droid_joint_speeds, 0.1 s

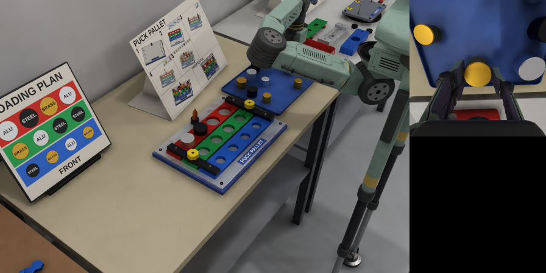R joints -44 108 80 125 69 87 11, 576 -141 53, 0 0 -100, 100 -5 0, 45. Torso joints 618. Base. Camera -58 1260 985, 45 -61 -66, -80 -60 1

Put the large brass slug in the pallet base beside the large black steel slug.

[-0.45, 0.06, -0.39, -0.05, -0.27, 0.28, 0.37, 0.71, 0.000, 0.000, 0.000, 0.00]
